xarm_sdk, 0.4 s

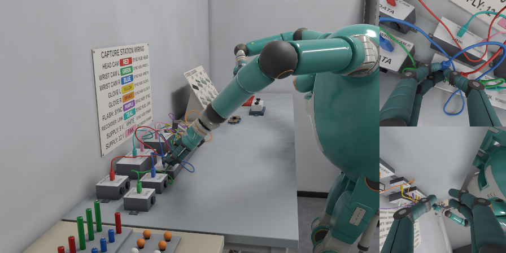R 415 -308 1005, -12 74 -67, -97 7 25, 23, tips 0 -21 145, 12 19 147, -12 19 147. L 598 307 862, 72 -4 -69, 22 -93 29, 0, tips 0 9 145, 12 -11 146, -12 -3 145. Base. Camera 229 1506 1275, 23 -94 -24, -97 -23 -3
right.set_servo_cartesian([414.7, -308.3, 1004.9, 159.8, 44.7, -108.5])
right.set_gripper_position(153)
right.move_thumb(0.0, -20.6, 145.5)
right.move_index(11.5, 19.3, 146.8)
right.move_middle(-11.5, 19.2, 146.7)
left.set_servo_cartesian([598.1, 306.9, 861.7, 157.6, -41.3, 28.5])
left.set_gripper_position(0)
left.move_thumb(0.0, 9.1, 145.0)
left.move_index(11.5, -10.7, 146.1)
left.move_middle(-11.5, -2.9, 144.9)
base.move(0.0, 0.0, 0.0)

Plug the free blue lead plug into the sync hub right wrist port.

right.set_servo_cartesian([414.7, -308.3, 1004.6, 159.8, 44.7, -108.5])
right.set_gripper_position(152)
right.move_thumb(0.0, -19.9, 144.8)
right.move_index(11.5, 19.1, 146.8)
right.move_middle(-11.5, 19.5, 146.8)
left.set_servo_cartesian([597.7, 308.1, 861.2, 155.7, -41.5, 25.7])
left.move_thumb(0.0, 7.8, 144.0)
left.move_index(11.5, -8.0, 145.2)
left.move_middle(-11.5, -1.9, 144.9)
